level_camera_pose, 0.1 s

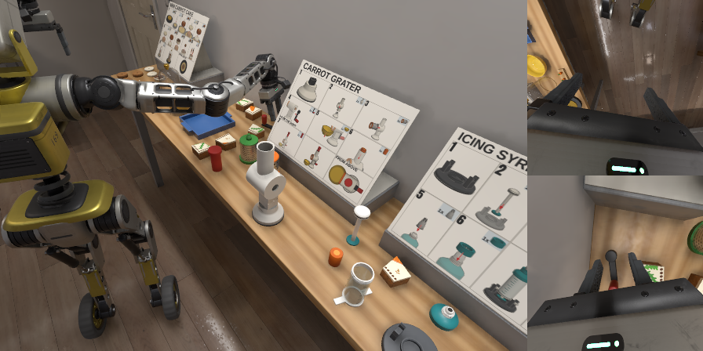R 52 625 1064, 22 97 -12, -50 0 -87, 46. L -723 363 1022, 0 100 0, -97 0 -24, 110. Base. Camera 1558, 0 67 74, 100 0 0
R513656516522597488450500413046 L319591506500600500403500476110 B500500500

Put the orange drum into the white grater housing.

R513656516522597487450500414046 L319591505
